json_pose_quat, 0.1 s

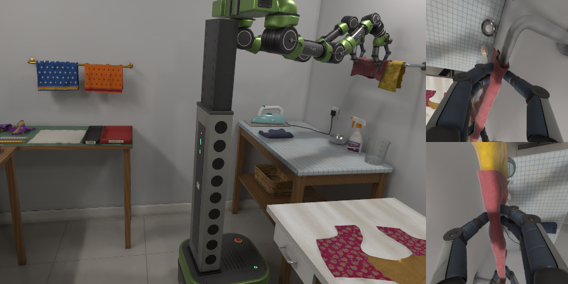R 841 -22 1423, 20 -2 -98, -98 7 -20, 13, tips 0 -20 145, 12 10 149, -12 10 149. L 859 183 1424, 20 -2 -98, 97 14 19, 14, tips 0 18 145, 12 -11 149, -12 -15 149. Base. Camera -626 -1540 1478, 30 91 -30, 95 -30 6
{"right": {"position": [0.841, -0.022, 1.423], "rotation": [0.068, -0.676, 0.730, -0.074], "gripper": 0.013, "thumb": [0.000, -0.020, 0.145], "index": [0.012, 0.010, 0.149], "middle": [-0.012, 0.010, 0.149]}, "left": {"position": [0.859, 0.183, 1.424], "rotation": [0.080, 0.654, 0.750, 0.059], "gripper": 0.014, "thumb": [0.000, 0.018, 0.145], "index": [0.012, -0.011, 0.149], "middle": [-0.012, -0.015, 0.149]}, "base": [0.000, 0.000, 0.000]}

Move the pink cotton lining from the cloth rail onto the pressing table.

{"right": {"position": [0.843, -0.021, 1.433], "rotation": [0.073, -0.676, 0.729, -0.078], "gripper": 0.000, "thumb": [0.000, -0.010, 0.142], "index": [0.012, -0.003, 0.143], "middle": [-0.012, -0.004, 0.143]}, "left": {"position": [0.859, 0.183, 1.433], "rotation": [0.084, 0.653, 0.750, 0.062], "gripper": 0.001, "thumb": [0.000, 0.009, 0.143], "index": [0.012, 0.002, 0.144], "middle": [-0.012, -0.001, 0.144]}}
